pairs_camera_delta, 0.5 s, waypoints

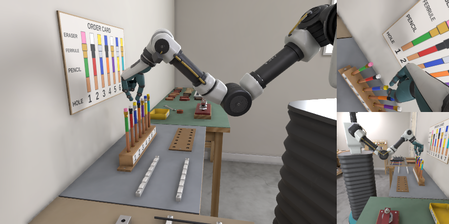R -125 -54 785, -1 87 50, -100 3 -7, 0, tips 15 36 125, 16 57 126, 6 44 74, -10 40 66, -21 39 60. Base. Camera 1254, -1 -97 -26

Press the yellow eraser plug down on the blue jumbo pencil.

position x=+0 y=+2 z=+1 rotation rx=-14.4 ry=+0.4 rz=-1.0 thumb thumb_x=+0 thumb_y=+8 thumb_z=-1 index index_x=+1 index_y=-8 index_z=-1 middle middle_x=+0 middle_y=+0 middle_z=+0 ring ring_x=+0 ring_y=+0 ring_z=-1 little little_x=+0 little_y=+0 little_z=+0 | base forward=+0 left=+0 turn_left=+0.0
